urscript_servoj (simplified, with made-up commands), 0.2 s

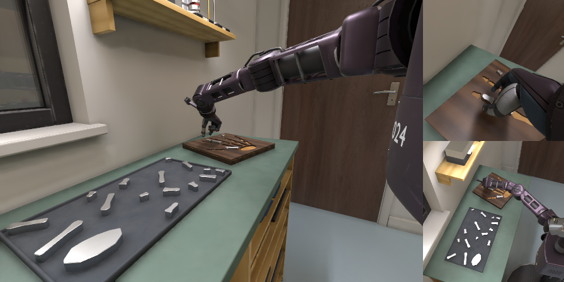R joints 86 50 -112 37 67 -63 113, 565 -584 63, 31 -7 -95, -27 -96 -2, 18, tips 13 18 104, 13 62 106, 6 36 62, -8 34 55, -18 33 50. Torso joints 631. Base. Camera 202 182 260, 40 -88 -26, -91 -40 -2
servoj([1.5084, 0.8733, -1.9527, 0.6530, 1.1701, -1.0998, 1.9703])
rq_move(197)
set_thumb([0.013, 0.018, 0.104])
set_index([0.013, 0.062, 0.106])
set_middle([0.006, 0.036, 0.062])
set_ring([-0.008, 0.034, 0.055])
set_little([-0.018, 0.033, 0.050])
set_torso([0.631])
set_base([0.000, 0.000, 0.0000])

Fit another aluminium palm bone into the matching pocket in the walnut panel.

servoj([1.6294, 0.9287, -2.0687, 0.9540, 1.1272, -1.1555, 2.1231])
rq_move(200)
set_index([0.012, 0.059, 0.106])
set_middle([0.006, 0.037, 0.062])
set_little([-0.018, 0.033, 0.049])
set_base([0.000, 0.000, -0.0003])
